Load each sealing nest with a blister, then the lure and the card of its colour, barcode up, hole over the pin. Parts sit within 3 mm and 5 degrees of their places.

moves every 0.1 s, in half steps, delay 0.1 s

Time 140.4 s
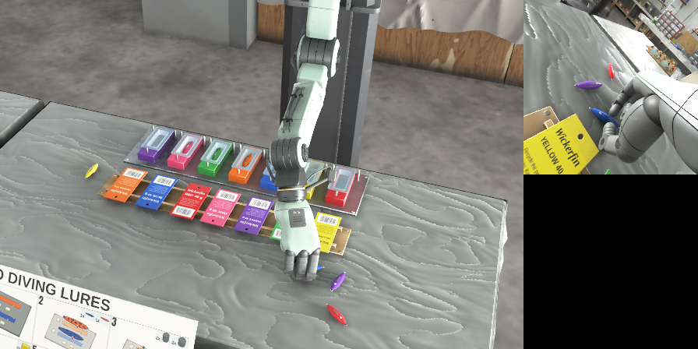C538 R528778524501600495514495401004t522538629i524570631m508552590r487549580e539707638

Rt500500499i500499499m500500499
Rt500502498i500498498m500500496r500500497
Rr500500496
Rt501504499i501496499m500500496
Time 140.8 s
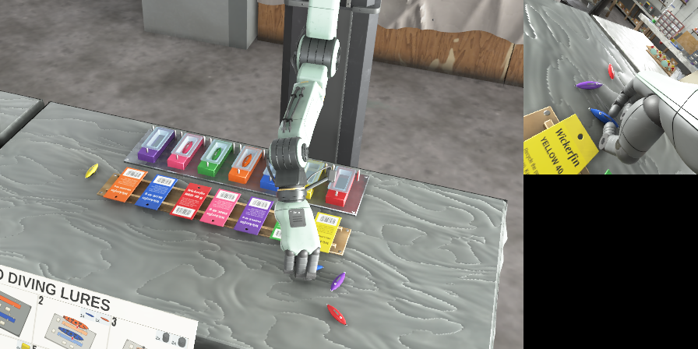C538 R528778524501600495514495401003t522539628i524569630m508552586r487549577e539707638

Rm500500496r500500497
Rm500500496r500500497
R500498500t500504499m500500496r500500497
R500494500m500500497r500501497
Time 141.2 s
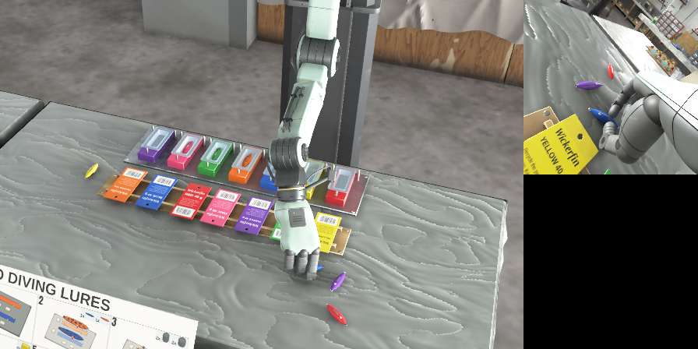C538 R528778524501600495514495401003t522539629i525569631m508553582r487549574e539707638

R500486500
R500476500t501505498i501495498m500501498r499501498
R495466504m500501498r499501498
R487452514501494502500
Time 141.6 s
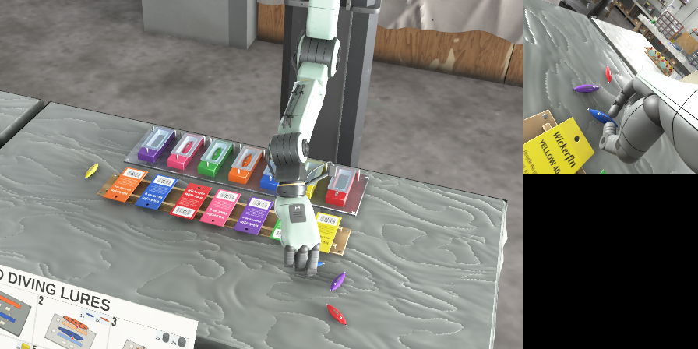C538 R528773524501600495514495401003t522539629i525569631m508553578r486550570e539707639

R476442530500488504500m500500498r500501498
R462440553499480507500
R449448576498472510500
R445466591497466512500
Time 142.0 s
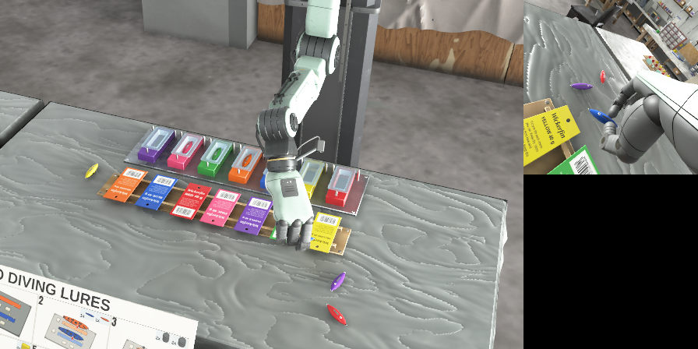C538 R521761533497600493525494403003t522539629i525569631m508553577r486551568e539708644

R448486602497462514500
R453496611497460514500
R463500613495460513500
R474502617493460514500
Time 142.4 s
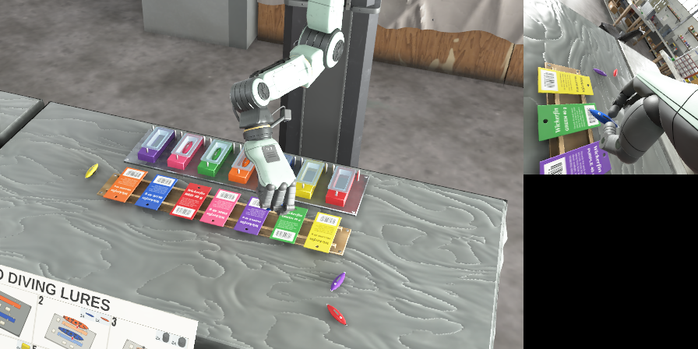C538 R509758558489598485555494417003t522539629i525569631m508553577r486551568e544710659

R486504621492458512500
R497504621492458512500
R507504621492456512500
R521504617491456510500
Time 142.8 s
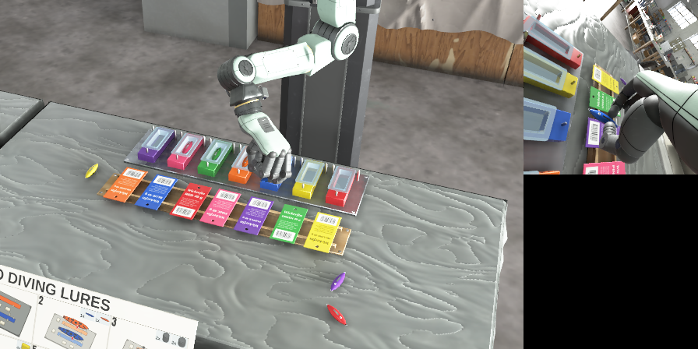C538 R508758584486595473579494439003t523539629i525569631m508553577r486551568e555709668

R530504607490460508500
R530504587492468506500
R526510563495476504500
R518526538499484503500
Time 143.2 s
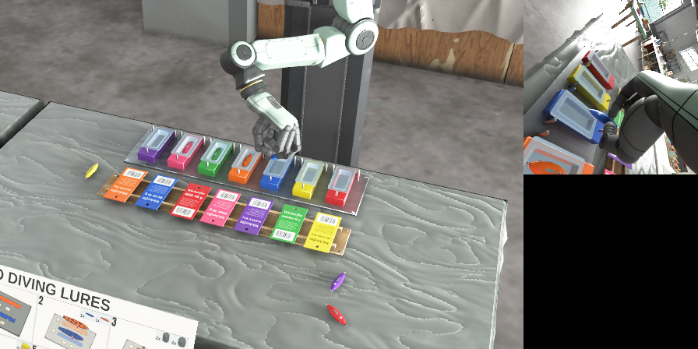C538 R514759603489592462592495461003t523539629i525569631m508553577r486551568e567707671

R510536518501492502500
R503532507
R501524502
R500520500
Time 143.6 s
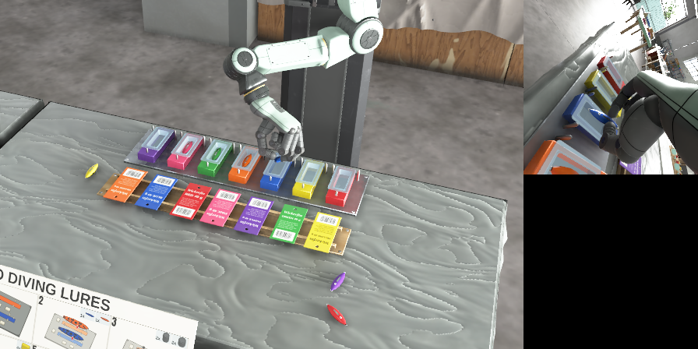C538 R515765605490592462593495464003t523539629i525569631m508553577r486551568e568706671

R500518500
R498514501
R500510500
hold
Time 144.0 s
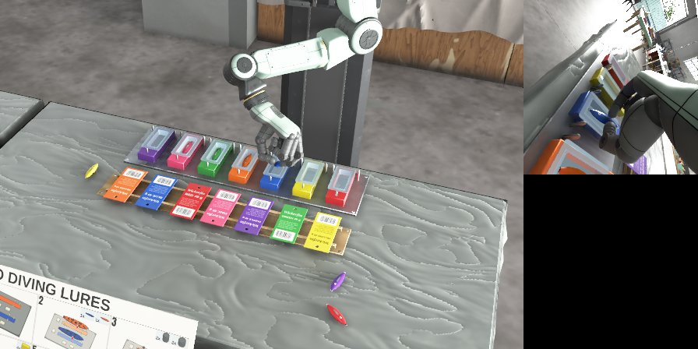C538 R515769605490592462593495464003t523539629i525569631m508553577r486551568e567706671

hold
R500502500
R499504498
hold
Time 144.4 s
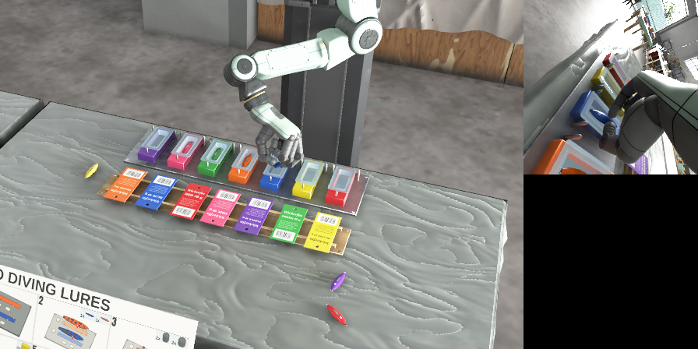C538 R515769605490592462593495464003t523539629i525569631m508553577r486551568e567706671

R500504500
hold
hold
Rt500502499i500497499
